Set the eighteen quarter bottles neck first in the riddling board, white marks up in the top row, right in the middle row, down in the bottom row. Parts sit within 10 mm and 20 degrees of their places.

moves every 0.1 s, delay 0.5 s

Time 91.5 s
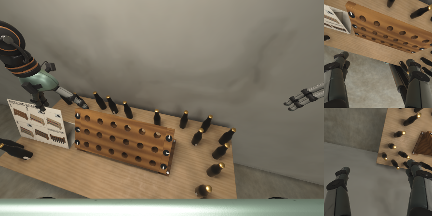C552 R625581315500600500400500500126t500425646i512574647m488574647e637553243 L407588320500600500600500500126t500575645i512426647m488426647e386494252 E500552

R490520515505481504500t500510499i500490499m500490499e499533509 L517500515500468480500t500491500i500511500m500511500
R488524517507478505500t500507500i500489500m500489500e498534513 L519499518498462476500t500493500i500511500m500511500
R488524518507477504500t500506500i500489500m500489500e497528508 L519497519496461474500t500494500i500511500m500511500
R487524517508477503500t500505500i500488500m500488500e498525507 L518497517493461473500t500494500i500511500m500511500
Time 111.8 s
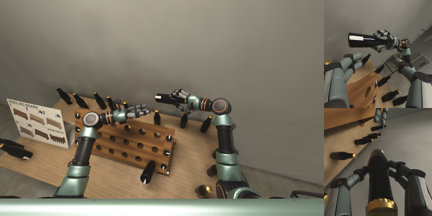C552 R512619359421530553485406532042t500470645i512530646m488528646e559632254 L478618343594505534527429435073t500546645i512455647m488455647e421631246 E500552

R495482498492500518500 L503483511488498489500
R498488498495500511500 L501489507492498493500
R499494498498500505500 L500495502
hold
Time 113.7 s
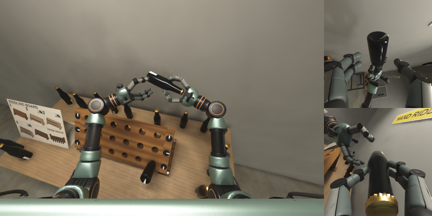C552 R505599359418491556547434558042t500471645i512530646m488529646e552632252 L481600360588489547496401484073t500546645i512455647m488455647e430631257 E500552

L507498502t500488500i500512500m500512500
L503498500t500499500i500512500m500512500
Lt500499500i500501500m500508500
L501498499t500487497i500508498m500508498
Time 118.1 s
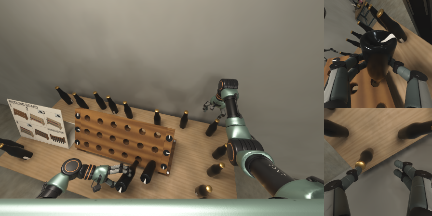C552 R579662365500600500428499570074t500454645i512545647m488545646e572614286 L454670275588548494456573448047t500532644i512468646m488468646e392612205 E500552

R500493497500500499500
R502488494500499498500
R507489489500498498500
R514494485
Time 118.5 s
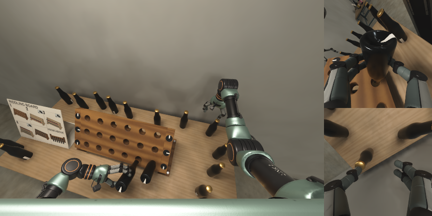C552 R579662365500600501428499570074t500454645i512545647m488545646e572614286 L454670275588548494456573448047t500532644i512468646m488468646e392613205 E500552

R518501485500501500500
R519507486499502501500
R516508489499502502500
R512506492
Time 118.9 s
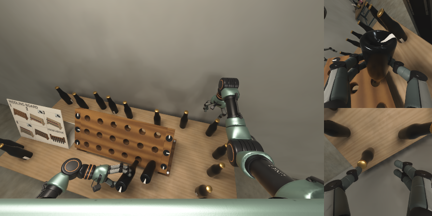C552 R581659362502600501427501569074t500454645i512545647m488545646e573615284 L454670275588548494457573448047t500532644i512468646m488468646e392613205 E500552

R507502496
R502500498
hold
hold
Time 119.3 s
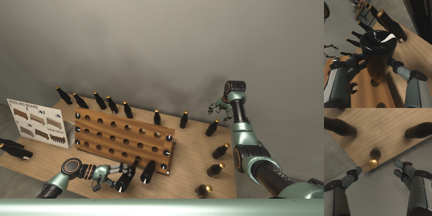C552 R587661358501600500429501570074t500454645i512545647m488545646e579617280 L454670275588548494456573448047t500532644i512468646m488468646e392613205 E500552

R501510498 L501501504502501499500
R501522498 L502504509503501499500
R501532498 L503508514503501499500
R501537499501500501500 L504512516
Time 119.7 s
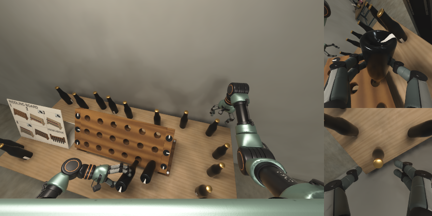C552 R589662357500600500429500570074t500454645i512545647m488545646e581617279 L454670275588548494456573448047t500532644i512468646m488468646e392613205 E500552

R500539499 L506516520
R500537499t500505500i500496500m500495500 L507518522
R500528499t500513500i500488500m500488500 L506516520
R500520499m500488500 L504513516
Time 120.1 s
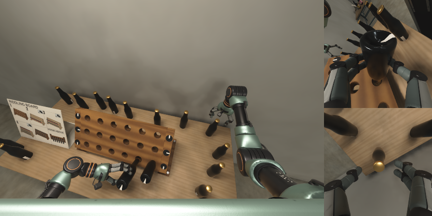C552 R589670357500600499429501570074t500454645i512545647m488545646e580618278 L455673279588547494457575450047t500532644i512468646m488468646e396616208 E500552

R500511499t500512500i500488500m500488500 L502508510
R500506499t500511500i500488500m500488500 L502505506
Rt500505500i500496500m500496500 L501501503
Rt500507498i500494498m500495499 L500499501t500475493i500520495m500521495
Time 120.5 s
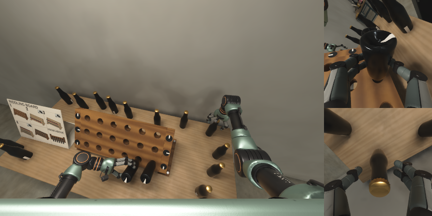C552 R589686356499600500429500570065t500459645i512541647m488540646e578619278 L457680287588547494457575450047t500532644i512468646m488468646e406625216 E500552

Rt500520493i500484495m500486496 L499498501t500491499i500507499m500507499
R500499499t500531487i500474492m500476492 L496497501t500501500i500499500m500499500
R499487499 L488493501t500501500i500498500m500498500
R498473500501499501500t500532487i500472491m500474492 L478487502t500502499i500496500m500496500
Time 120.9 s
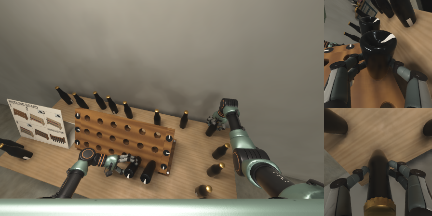C552 R589689357500600500429499570045t500469646i512531647m488530647e577618279 L458683291588547494457575450047t500532644i512468646m488468646e409627220 E500552

R491459505506496505500 L471480506499499500500t500502499i500496500m500495500
R483450508510492508500 L471474512496497499500t500510500i500489500m500489500
R476446510515488510500 L485466523491493496500m500490500
R472445511519485512500 L501460534485489493500
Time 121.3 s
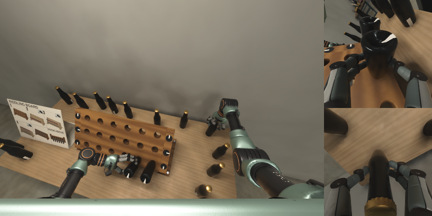C552 R588688356499600500429500570042t500471644i512531646m488529646e577619278 L456682291588547494457575451052t500536645i512467647m488467647e406626220 E500552

R470448509520484512500 L515458540480487490500
R469450508521485511500 L522458540477486488500
R466451506522485510500 L525457540474486487500i500499500
R464454504522486510500 L525458538473487486500
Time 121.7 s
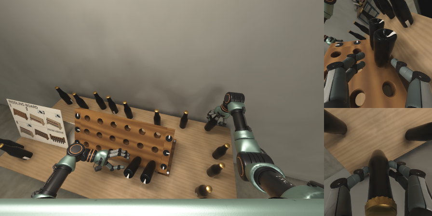C552 R582669360489599513423483561041t500471645i512530646m488529646e581620274 L446672297589545496461573444067t500543645i512458647m488458647e396621224 E500552

R461459502521488511500 L525460537471488486500
R460465501520490513500 L525463535470489487500
R461472500518493514500 L523467533470490488500
R462474500516495515500 L522470532470491488500
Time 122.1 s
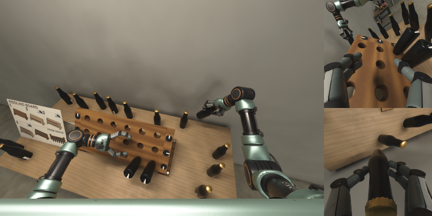C552 R568648364469588537417456534041t500471645i512530646m488529646e585622267 L454654314596530502485554417073t500545645i512456647m488455647e400624234 E500552

R462475499515497516500 L521470531469492488500
R463476498514498518500 L521471530468493488500
R465477496513500519500 L520472529468495488500
R467476496512501520500 L521472528467495488500
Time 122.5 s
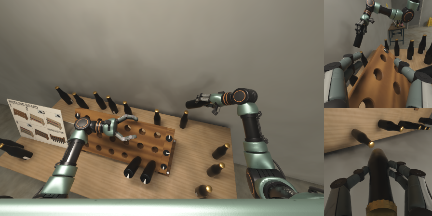C552 R551634366449568553423437506041t500471645i512530646m488528646e585624261 L465638330599513508506515401073t500546645i512455647m488455647e409628246 E500552

R470477495510502521500 L520472527468496489500
R472477494508503523500 L520472527468497489500
R474477493506504524500 L520473527468498489500
R476475492505504525500 L520473527468498488500
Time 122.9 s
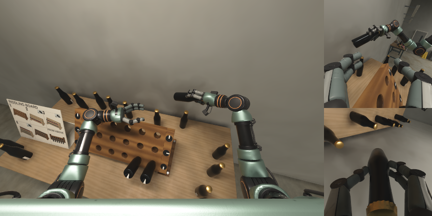C552 R535623366434541563441420490041t500471645i512530646m488528646e578629255 L474625344599501514514467407073t500546645i512455647m488455647e418629256 E500552

R480477492504504524500 L518474523471499489500
R484480492502503522500 L515478519475499490500
R489484493501502518500 L512482515481499493500
R493488495501502513500 L509487510486500495500
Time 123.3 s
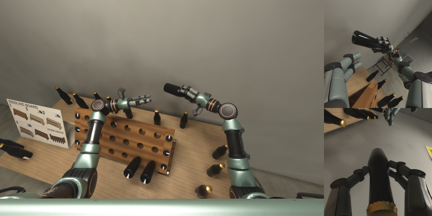C552 R523614364429511569468407482041t500471645i512530646m488528646e567632248 L482614357598493520508426433073t500546645i512455647m488455647e427627265 E500552

R496493497501501507500 L505492505492500497500
hold
hold
hold
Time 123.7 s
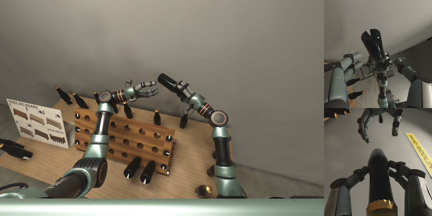C552 R516605362433487573497402480041t500471645i512530646m488528646e555634242 L489605366596487525497407464073t500546645i512455647m488455647e434625272 E500552

hold
hold
R499497498501500501500 L500499497
hold
hold
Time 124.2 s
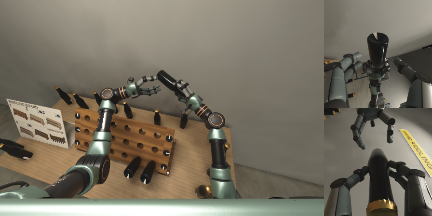C552 R515604362434483573503402480041t500471645i512530646m488528646e552634241 L490603368596487526494404471073t500546645i512455647m488455647e435624274 E500552

hold
R499497499505500495500 L499501497498500500500
R498496500509501490500 L498502497496500500500
R498496501514502485500 L497501497496499500500
R497496501518502481500 L496499498496498500500
R497496501520502478500 L496498499496498500500
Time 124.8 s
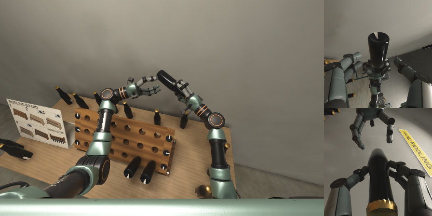C552 R515603362434482573503402479041t500471645i512530646m488528646e552634241 L490603367596487526494404471073t500546645i512455647m488455647e435624273 E500552

R497495501522502477500 L497497499497498499500
R497496502523502477500 L498497499497497499500
R497497502523502477500 L498497499497497500500
R498496501523502477500 L497497500497498500500
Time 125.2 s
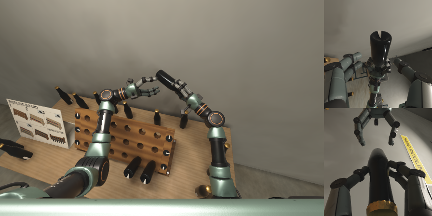C552 R514603362432483571483409462041t500471645i512530646m488528646e553634243 L489604367595488528495403477073t500546645i512455647m488455647e434625272 E500552

R498495501523502477500 L497497500497498499500
R497496501524502477500 L497496499497497499500
R497496501524502479500 L497497498497497499500
R498496501522501481500 L497497499498498499500
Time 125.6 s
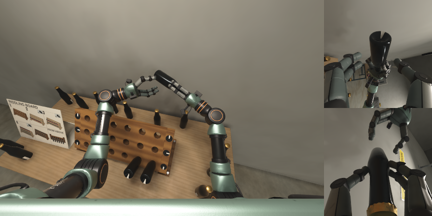C552 R512602364428485568454437437041t500471645i512530646m488528646e554633247 L488603367594489532495402481073t500546645i512455647m488455647e433626270 E500552

R498496500519501483500 L498497499498498500500
R498496500515501486500 L499497499
R499497500511501490500 L501498499499499500500
R499497499506500495500 L509497503
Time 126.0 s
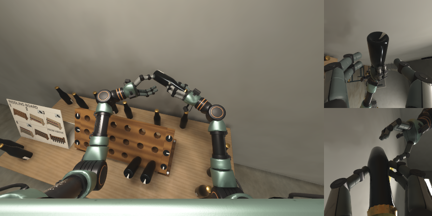C552 R511601365425486565438480424041t500471644i512530646m488528646e554633250 L486603368593490536494401486073t500546645i512455647m488455647e433626269 E500552

R500498498 L520496507
R501498498501500501500 L526496509
L527496509t500495501i500504500m500504500
L521496507t500488501i500512500m500512500
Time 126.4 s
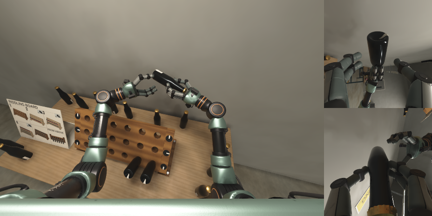C552 R510601365423488563436511424041t500471644i512530646m488528646e555632252 L486602368592490538495401488073t500546645i512455647m488455647e433627268 E500552

L514497504t500488500i500512500m500512500
L507498501t500488500i500512500m500512500
L503498500t500488500i500512500m500512500
Lt500499500i500501500m500501500
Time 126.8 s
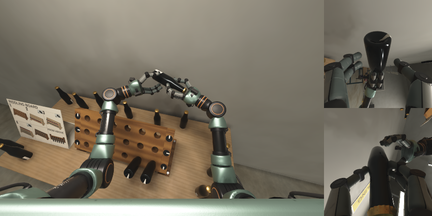C552 R510601365423488563436513424041t500471644i512530646m488528646e555632252 L495601372592490538494401488072t500545645i512456647m488456647e441625272 E500552

Lt500487497i500509498m500509498
Lt500475491i500518495m500519495
R499499498t500524492i500479495m500481494 Lt500466486i500526492m500527492
R500499497t500508498i500493499m500493499
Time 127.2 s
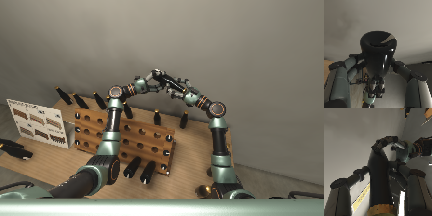C552 R511600365423488563436513424041t500471644i512530646m488528646e555632252 L499601374592490538494401488049t500533646i512467647m488467647e444624273 E500552

R503498495t500499500i500501500m500501500 L500499499t500467487i500527492m500529492
R510498489t500498500i500502500m500502500 L496498503
R520500481500500499500t500497500i500503500m500504500 L489498508
R530505472498499498500t500494500i500506500m500508500 L480498510502500500500
R535509467494498498500t500486501i500513500m500515500 L473502506505501501500
R531519470485496495500 L466513487513503504500
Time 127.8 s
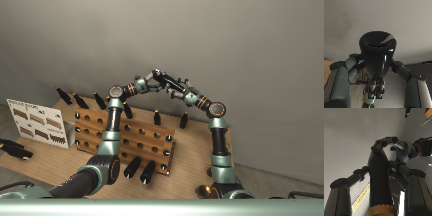C552 R511601365423488563436513424043t500470645i512531647m488528647e556632252 L499601374592490538494401488046t500531645i512468647m488467647e445624274 E500552

R525528476477495491500t500491500 L461522466521505507500
R521532481473497489500t500496500m500504500 L461527454524505508500
R520532485471500489500 L464526451525505508500
R522532486469503490500t500499500 L466528448526506509500
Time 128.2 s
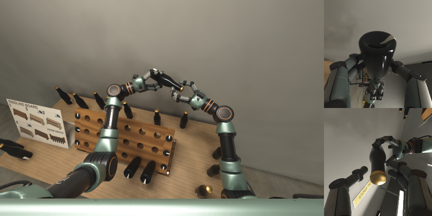C552 R520602356423491563437512424051t500466645i512535647m488533647e573632242 L493601378592490538495401487046t500531645i512468647m488467647e438622277 E500552

R524530487469506491500 L468527448526506509500
R526529486470510492500 L470526448526506509500
R527528485470513493500 L471526447527506510500
R528527483469516493500 L471527447528507511500
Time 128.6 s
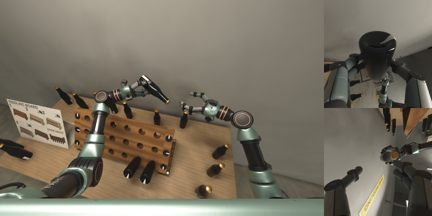C552 R531615347420521557441493420072t500455645i512544647m488544647e592626239 L478611364595490529503409459046t500531645i512468647m488467647e423626266 E500552

R530525483470519493500 L472527448528507512500
R530523483472521493500 L473525451528508511500
R531523483473523493500 L475525451528509511500
R532521483475525493500 L476525453529510511500
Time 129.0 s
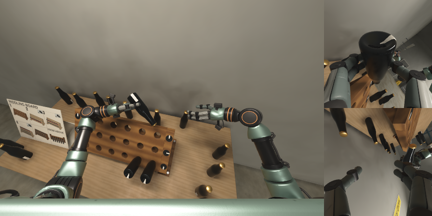C552 R542629342431554548431468436073t500454645i512545646m488545647e601621240 L464623343598495518510432427046t500531645i512468647m488467647e409627250 E500552

R531519483477526493500 L478524455529511511500
R531519482478527493500 L479524457529512511500
R532519481479529492500 L479526457529513511500
R531517481482530492500 L481527460529513510500
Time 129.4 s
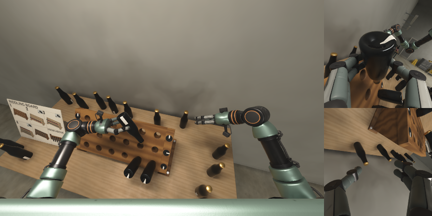C552 R555640335449578536414456475073t500454645i512545646m488545647e605619241 L453635321599506508510469405046t500531645i512468647m488467647e395621236 E500552

R531516481483530491500 L483528461530514509500
R530516482485530491500 L485528464531514509500
R526515484488528491500 L488527470531514508500
R522513486490523492500 L490525478529513508500
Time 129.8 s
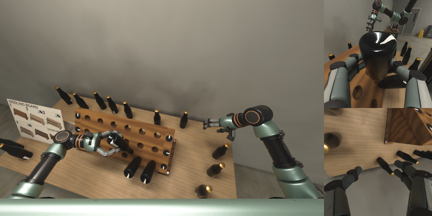C552 R569650328469592523410464524074t500454645i512545646m488545647e606618240 L443647303598521499496511401046t500531645i512468647m488467647e385613225 E500552

R518510488493519494500 L492521484525511507500
R514507491495515495500 L494516488520508505500
R511505493496510496500 L496511491515506504500
R506502496498505498500 L498504495508504502500
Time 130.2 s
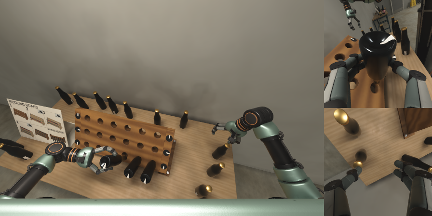C552 R582657320489599509428486567074t500454645i512545646m488545647e606618239 L436660287593537493474551418046t500531645i512468647m488467647e380606218 E500552

R502500498
hold
hold
hold
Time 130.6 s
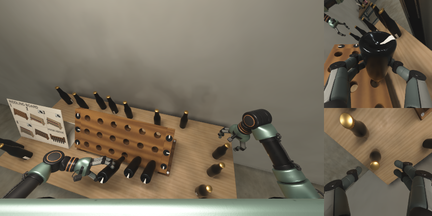C552 R589661316499600500447499585074t500454645i512545646m488545647e605618239 L433669281588547494459571444046t500531645i512468647m488467647e379603214 E500552

hold
R501500499
hold
L500498500
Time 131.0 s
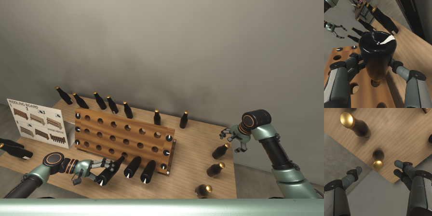C552 R590662315500600499449500586074t500454645i512545646m488545647e605618239 L432670280588548494456573448046t500531645i512468647m488467647e379603214 E500552

hold
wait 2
R502510499 L503502502502499501500
R503521500 L505505507504499501500
R502532500501500500500 L505509512504499500500
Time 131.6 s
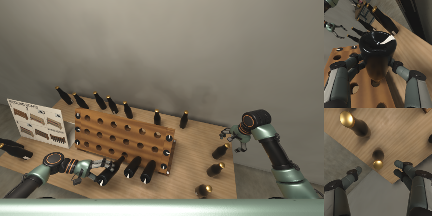C552 R590662315500600499449500586074t500454645i512545646m488545647e605618239 L432670281588548494456573448046t500531645i512468647m488467647e379604215 E500552

R501537500 L504513516
R500539500 L505517520
R500536500t500504500i500496500m500496500 L506518522
R500528499t500512500i500488500m500488500 L506515520
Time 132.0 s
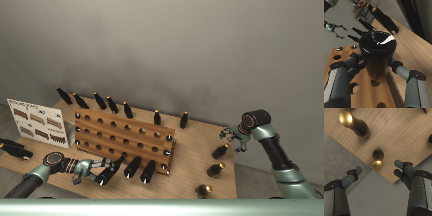C552 R591665315500600499449501586074t500454645i512545646m488545647e603620238 L433671282587548495456574448046t500531645i512468647m488467647e380605215 E500552

R500520498t500512500i500488500m500488500 L505512516
R500512498t500512500i500488500m500488500 L503508510
R500506498t500512500i500488500m500488500 L502505506
R501502499t500505500i500496500m500496500
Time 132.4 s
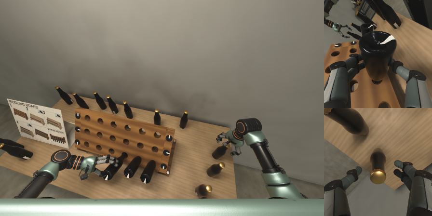C552 R591681316500600500449500586073t500454645i512545646m488545647e596625237 L435677289588548497457575450046t500531645i512468647m488467647e390616221 E500552

Rt500508498i500495499m500495499 L500499501t500475492i500521494m500522494
Rt500520493i500485496m500486496 L499498501t500491498i500507499m500508499
R500499500t500531487i500476492m500477492 L496497501t500501500i500499500m500499500
R499488500i500476492m500477492 L488492501t500501500i500498500m500498500
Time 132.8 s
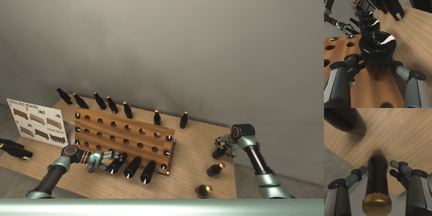C552 R591689316500600500449500586048t500467646i512532647m488532647e593626236 L437683295588548497457575450046t500531645i512468647m488467647e395621226 E500552

R496475502502498501500t500532487i500473491m500474491 L478487501t500502500i500496500m500496500
R486464511505491504500 L471480505499499501500t500502500i500496500m500495500
R473460518509485508500 L472474510497498501500t500511500i500489500m500488500
R463460525513479510500 L485468522493494500500m500491500
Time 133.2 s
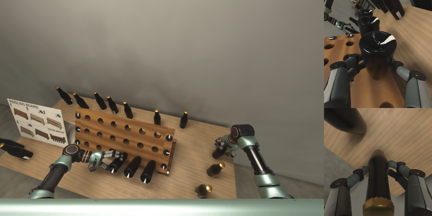C552 R591689316500600500449500586042t500470645i512530647m488529647e593626237 L437683296588548497457575450048t500533645i512468647m488467647e395621227 E500552

R459463528516477511500 L502464532488489498500
R457464529517476511500 L518461537482485495500
R456463529519476511500 L528458538478483492500
R456463527521478511500 L533458536475481489500
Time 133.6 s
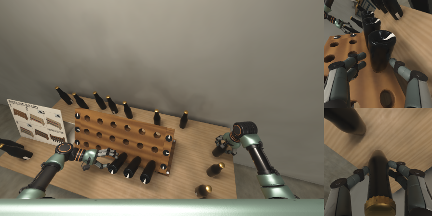C552 R586679319496600505442494581041t500471645i512530646m488528646e595625237 L427677298587549497457574449055t500536645i512464647m488463647e386615228 E500552

R458464525521480511500 L533460533474481488500
R460464522521482510500 L533462531473482488500
R463465520521484509500 L532464529473483487500
R465465519521486508500 L531465529471484486500
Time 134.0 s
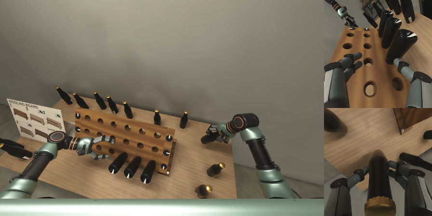C552 R569663331476594522422467553041t500471645i512529646m488528646e592626242 L430661312589545502470563428073t500546645i512456647m488455647e387615235 E500552

R468467517519488508500 L529468526471485486500
R469466516519489508500 L528469525471486486500
R470467515519491508500 L526470524471487486500
R472467513519492509500 L525471523471488485500
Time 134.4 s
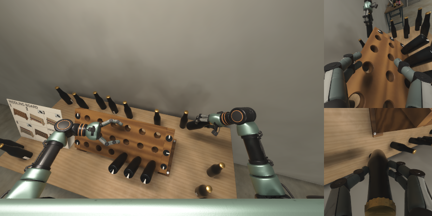C552 R550648343454580539418445516041t500471645i512529646m488528646e586628245 L444645327594532512501532405073t500546645i512455647m488455647e393620241 E500552

R473466513519493509500 L525471523470488484500
R474467512518495509500 L525471523470489484500
R475467511517496509500 L524470522470490483500
R477467510517496509500 L522471520471491483500
